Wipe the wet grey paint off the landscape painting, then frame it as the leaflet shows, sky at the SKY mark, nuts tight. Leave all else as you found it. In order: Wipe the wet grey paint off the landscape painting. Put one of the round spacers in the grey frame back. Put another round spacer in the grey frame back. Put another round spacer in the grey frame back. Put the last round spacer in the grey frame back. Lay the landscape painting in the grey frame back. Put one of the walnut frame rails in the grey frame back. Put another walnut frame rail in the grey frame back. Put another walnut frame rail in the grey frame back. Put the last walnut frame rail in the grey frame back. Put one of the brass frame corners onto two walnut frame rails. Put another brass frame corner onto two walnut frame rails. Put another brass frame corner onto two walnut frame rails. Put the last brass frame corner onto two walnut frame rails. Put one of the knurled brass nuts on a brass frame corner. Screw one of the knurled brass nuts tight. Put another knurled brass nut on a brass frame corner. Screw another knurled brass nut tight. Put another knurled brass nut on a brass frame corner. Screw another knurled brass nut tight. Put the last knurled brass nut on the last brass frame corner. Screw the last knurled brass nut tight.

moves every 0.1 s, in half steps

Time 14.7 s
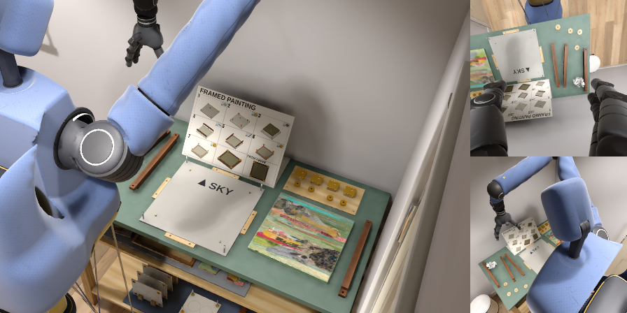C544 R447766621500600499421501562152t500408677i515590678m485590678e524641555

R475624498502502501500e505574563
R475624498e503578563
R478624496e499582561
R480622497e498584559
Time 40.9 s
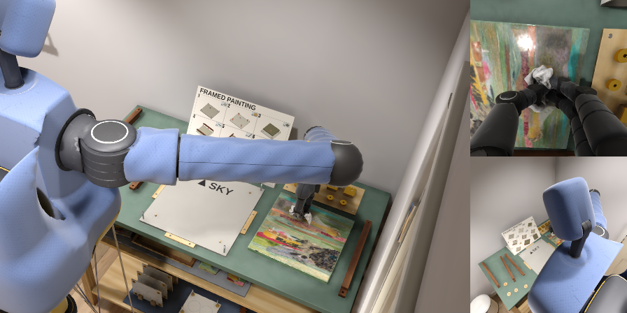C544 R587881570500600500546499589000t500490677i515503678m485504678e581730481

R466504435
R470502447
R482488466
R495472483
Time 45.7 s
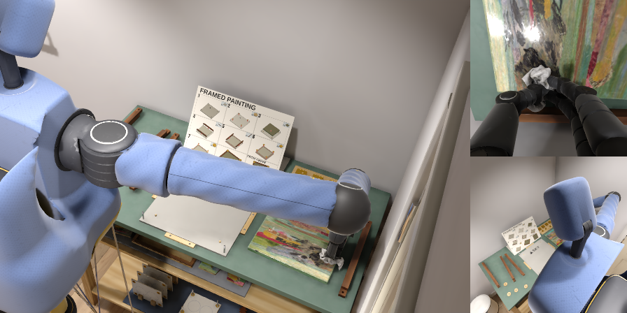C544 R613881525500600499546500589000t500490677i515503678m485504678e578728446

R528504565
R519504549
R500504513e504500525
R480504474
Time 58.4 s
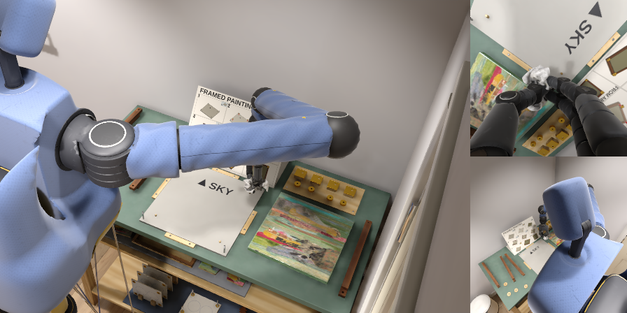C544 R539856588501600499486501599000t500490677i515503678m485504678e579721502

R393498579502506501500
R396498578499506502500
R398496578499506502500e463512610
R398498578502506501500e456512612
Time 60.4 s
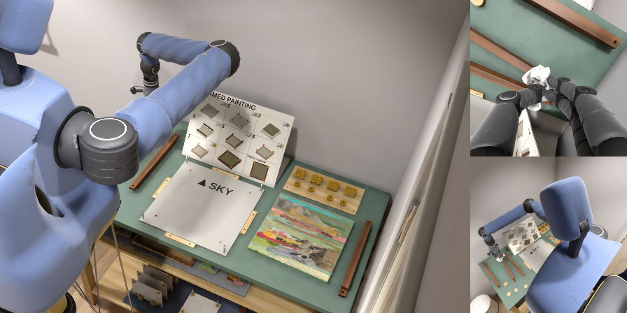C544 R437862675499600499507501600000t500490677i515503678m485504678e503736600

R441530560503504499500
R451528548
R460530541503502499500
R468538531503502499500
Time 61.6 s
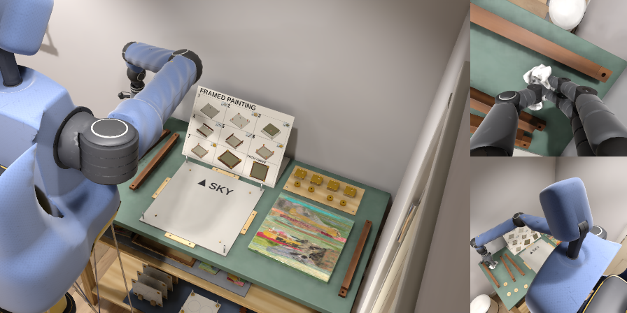C544 R422882690500600500510500600000t500489676i515505677m485506677e476751607

Rt500475501i500522501m500521500
Ri500521501m500520501
Rt500492500i500512500
Rt500498500
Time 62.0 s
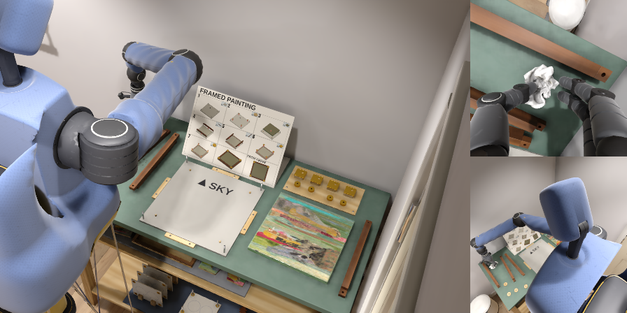C544 R422882690500600500510500600042t500465677i515531678m485530678e476751607

hold
Ri500501500
R498496499
R498480499
R497460497
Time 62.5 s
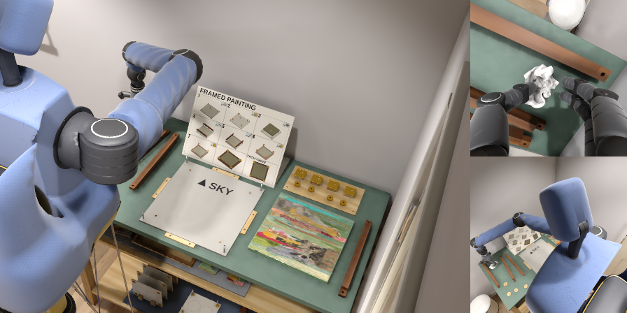C544 R422881690500600500510500600045t500465677i515533678m485533678e476750607

R499442497
R497438497e507464505
R498442499e502464507
R498452499
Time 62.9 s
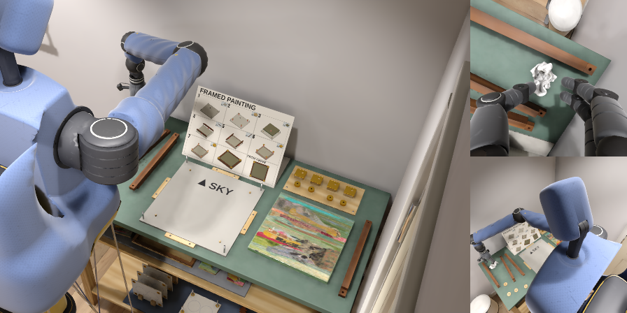C544 R422869690500600501510499600045t500465677i515533678m485533678e480742608

R498462499
R498470499
R496484499
hold
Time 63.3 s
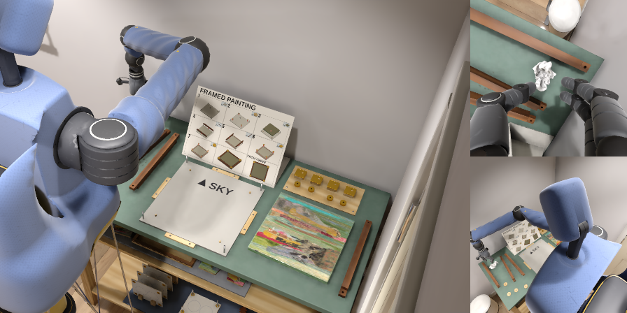C544 R422864690500600500510500600045t500465677i515533678m485533678e482739608

hold
hold
Rt500498501i500503501m500503501
Rt500485504i500517504m500517504
Rt500463505i500531504m500537504
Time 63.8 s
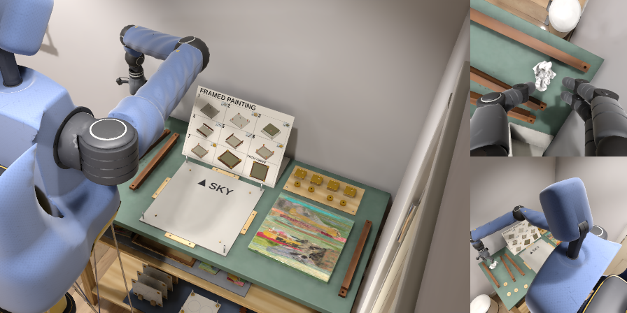C544 R422864690500600500510500600053t500461678i515537679m485537680e481739608

Rt500450500i500547500m500544500
Rt500458496i500543497m500540496
Rt500479495m500525495
Rt500490496i500512497m500513497
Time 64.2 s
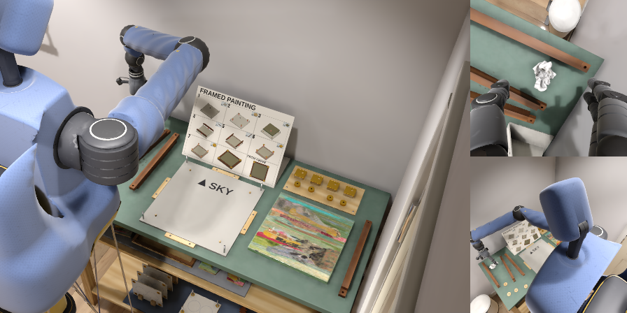C544 R422864690500600500510500600152t500411678i515588680m485586679e481739608

hold
hold
R490500481500486500500t500508500i500492500m500491500
R479502465500470500500t500513501i500488500m500488500
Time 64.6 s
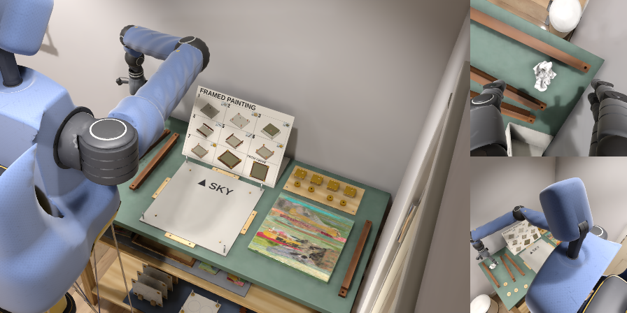C544 R422864689500600500506500600152t500409677i515588679m485589679e482739608

R469506449500456500500t500512500m500489499
R463506442500448500500t500509499i500491499m500490499e504486501
R468506446500454500500t500507499i500490499m500489499
R473504456500462500500t500506500i500489500m500488500
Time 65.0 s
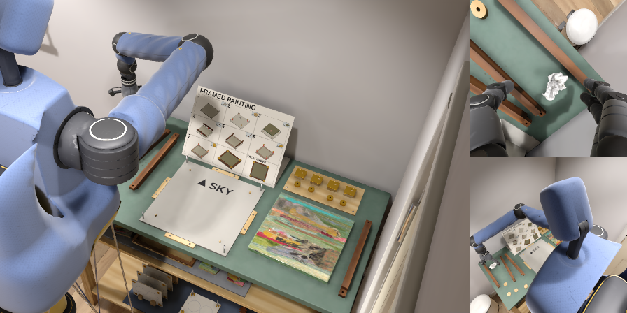C544 R415865678500600501473499596127t500424676i515574678m485573678e485736607

R479506465498468499500t500506500i500489500m500487500
R479504465498468499500t500507500i500488500m500487500
R474502459498464499500t500508500i500489500m500487500
R472502454499460502500t500508500i500488500m500487500e499486502
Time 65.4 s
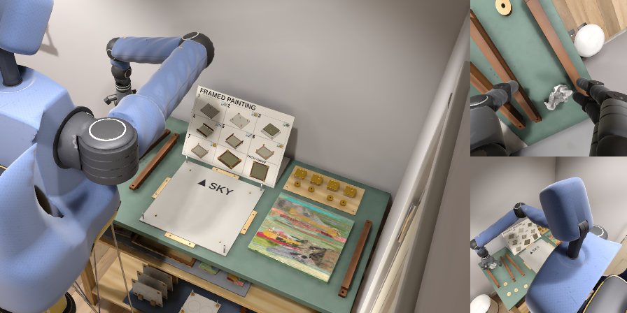C544 R411867671501600500450500587104t500432677i515560678m485557678e485734607

R474500461499466502500t500508500i500488500m500487497e494488504
R482500468500472500500t500509500i500488497m500488492
R477500464500468500500t500510500i500488492m500487486
R473500456498462499500t500510500i500488486m500488486
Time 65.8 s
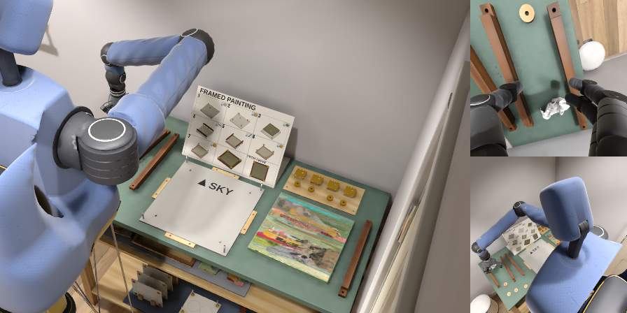C544 R407867663500600501431499572077t500442677i515544675m485540670e485731607

R475498462498466499500t500509500i500488485m500496493
R481498470500474500500t500512492i500496492m500497495
R482498472500476500500t500512488i500497495m500498498
R481498470498474499500t500512484i500498498e493490502
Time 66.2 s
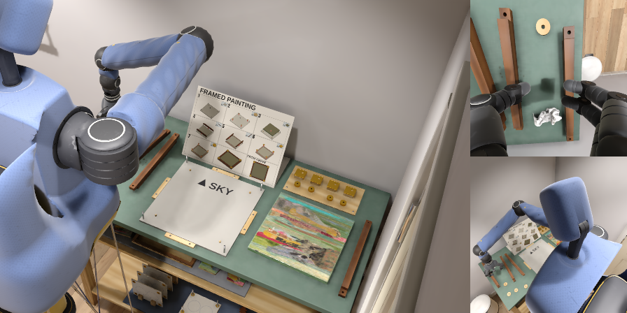C544 R403867656500600501417500555054t500457670i515534662m485533661e484729608

R478498467498470499500t500510491i500500499m500500499e488486504
R475498463500466500500t500504499i500496498m500496498e490486503
R478498467500470500500t500499500i500499500m500499500e493490502
R482498472500476500500t500500497e490494505
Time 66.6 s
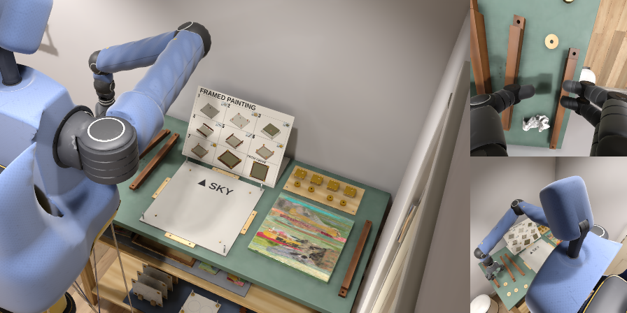C544 R399867649500600501406500535044t500465663i515531660m485531659e482726609

R483500475498478499500t500500498i500498500m500499500
R483500471498476499500t500505498i500495499m500496499
R477504462500466500500t500500499i500499500m500499500
R471516451500458500500t500502498i500499500m500499500
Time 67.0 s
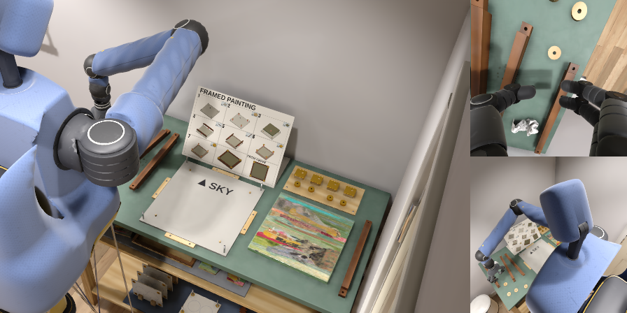C544 R395868643500600500401500516039t500467659i515529659m485529659e480725609

R469520451500458500500t500499499i500503501m500503501e476500506
R472522458500464500500
R481526470500472500500
R487530478497480501500
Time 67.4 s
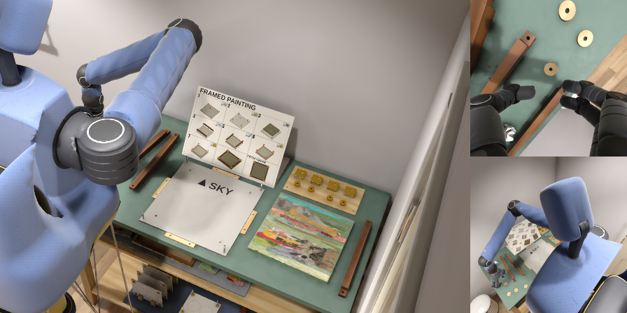C544 R390873634500600501401501490042t500466658i515531660m485531660e475725611

R492528487499488502500i500501500
R494522494e501536498
R497512497e508528496
R499504497500500500500e505516498
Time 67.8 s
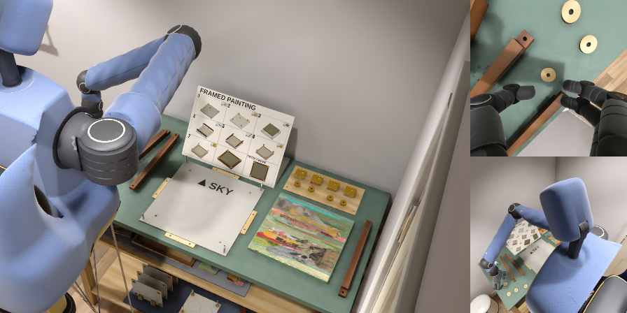C544 R389878632500600500401500484043t500466658i515532660m485532660e475731610

hold
hold
hold
hold
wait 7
